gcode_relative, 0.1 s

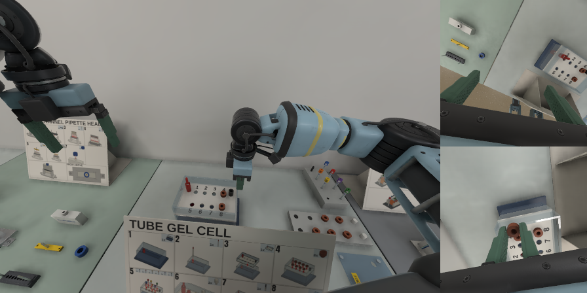R 452 -129 1025, 0 -1 -100, -96 28 0, 21. L 470 239 1212, 0 0 -100, 0 -100 0, 110. Base. Camera 156 -14 1404, 79 -13 -60, -17 -99 0

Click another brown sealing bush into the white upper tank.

T1 G91 G1 X5.8 Y22.8 Z-7.3 A0.0 B0.0 C0.0 S0.0
